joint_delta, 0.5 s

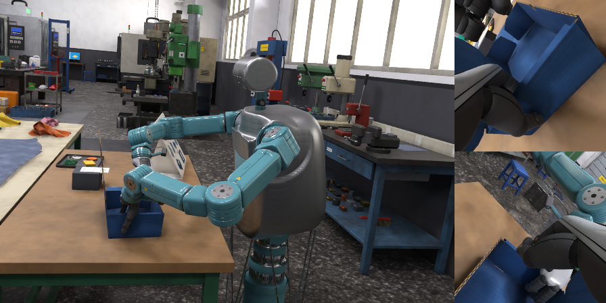R joints 91 10 -85 81 103 -54 -34, 474 109 115, -2 11 -99, -12 99 11, 0, tips 35 67 102, 21 42 64, 6 40 66. L joints 65 44 -61 95 82 -59 -47, 541 156 32, 21 2 -98, -13 99 0, 3, tips 14 -36 124, 20 -54 125, 4 -55 125. Torso joints 244. Base. Camera 507 1492 577, -20 -96 -20, -98 18 9

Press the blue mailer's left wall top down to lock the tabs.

R474443473438489533482500t500498500i500500500m500501498 L501500500501499499502497t505483494i501510496m501504498 B500500500
